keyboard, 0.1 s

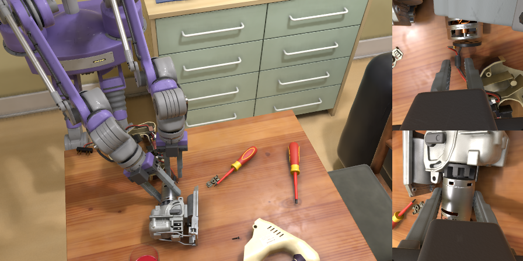R -86 928 621, 54 83 -16, -84 54 -3, 44. L -74 933 696, 0 99 -14, -100 0 -4, 20. Camera 965, -1 74 68, 100 1 0

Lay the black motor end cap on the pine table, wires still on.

R> x10 L> f4 s1
